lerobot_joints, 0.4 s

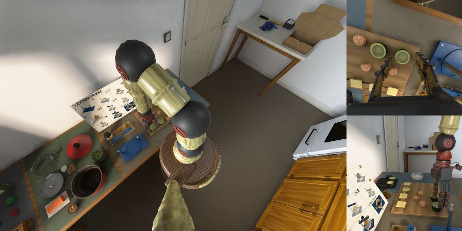R joints 0 9 47 116 0 7 -9, 374 3 74, 0 0 -100, -18 98 0, 67. Torso joints 375. Base. Camera 18 145 986, 29 -33 -90, -75 -66 0
{"j1.pos": -0.5, "j2.pos": 8.8, "j3.pos": 47.4, "j4.pos": 116.2, "j5.pos": -0.4, "j6.pos": 7.3, "j7.pos": -9.3, "grip.pos": 50, "t1.pos": 375.4, "forward.pos": 0.0, "left.pos": 0.0, "turn_left.pos": 0.0}

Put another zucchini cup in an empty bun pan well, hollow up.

{"j1.pos": -0.1, "j2.pos": 9.2, "j3.pos": 47.6, "j4.pos": 115.8, "j5.pos": 0.3, "j6.pos": 7.2, "j7.pos": -10.4, "grip.pos": 50, "t1.pos": 375.4, "forward.pos": -0.1, "left.pos": 0.0, "turn_left.pos": 0.0}
